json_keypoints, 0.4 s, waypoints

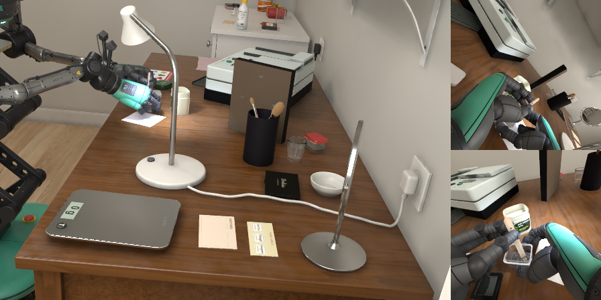R 509 46 19, 21 68 -70, 96 -28 2, 32, tips 15 21 124, 24 67 125, 7 68 125, -10 43 56, -22 42 51. L 503 57 91, 54 -84 -4, -83 -54 10, 0, tips 15 -42 124, 24 -54 125, 6 -54 125, -11 -43 56, -22 -42 51. Base. Camera 737 -1382 529, 1 91 -41, 100 3 9
{"right": {"points": [483.7, -35.3, 103.1, 484.0, 53.4, 18.2, 533.9, 39.1, 19.3], "thumb": [15.2, 20.9, 124.4], "index": [23.9, 67.4, 125.1], "middle": [6.8, 68.4, 124.7], "ring": [-10.0, 42.9, 55.5], "little": [-21.9, 41.8, 50.9]}, "left": {"points": [437.4, 157.9, 96.0, 494.3, 51.9, 91.7, 511.0, 62.8, 89.8], "thumb": [15.0, -42.0, 124.2], "index": [24.2, -54.0, 125.1], "middle": [5.8, -53.6, 124.7], "ring": [-10.6, -42.9, 56.2], "little": [-22.1, -41.7, 50.6]}, "base": [0.0, 0.0, 0.000]}

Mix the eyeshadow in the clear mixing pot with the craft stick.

{"right": {"points": [483.6, -34.9, 103.3, 490.6, 51.7, 18.4, 527.1, 41.3, 19.3], "thumb": [16.2, 42.0, 119.3], "index": [22.7, 57.8, 122.5], "middle": [6.2, 58.7, 121.4], "ring": [-10.2, 42.3, 56.1], "little": [-21.5, 41.8, 50.9]}, "left": {"points": [435.7, 161.0, 106.8, 492.2, 55.7, 91.6, 508.8, 66.8, 89.9], "thumb": [15.5, -58.9, 117.3], "index": [22.4, -45.9, 122.2], "middle": [5.7, -45.3, 121.3], "ring": [-9.9, -42.3, 55.9], "little": [-21.7, -41.7, 50.6]}, "base": [0.0, -0.3, 0.000]}
